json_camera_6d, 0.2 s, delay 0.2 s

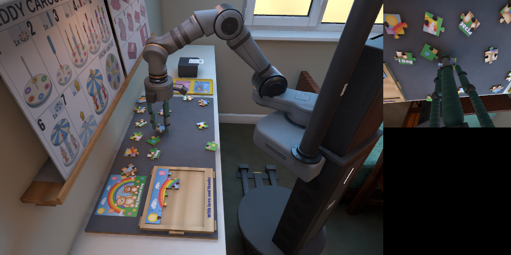R -116 -9 958, -1 79 61, -64 -48 61, 46. Base. Camera 633, 1 -79 -61
{"arm": {"position": [-0.116, -0.009, 0.958], "rotation": [-0.772, 0.382, -0.507, -0.635, -0.478, 0.607], "gripper": 0.046}, "base": [0.000, 0.000, 0.000]}

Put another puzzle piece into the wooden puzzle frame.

{"arm": {"position": [-0.096, 0.053, 0.876], "rotation": [-0.315, 0.578, -0.753, -0.949, -0.194, 0.248], "gripper": 0.036}, "base": [0.000, 0.000, 0.000]}
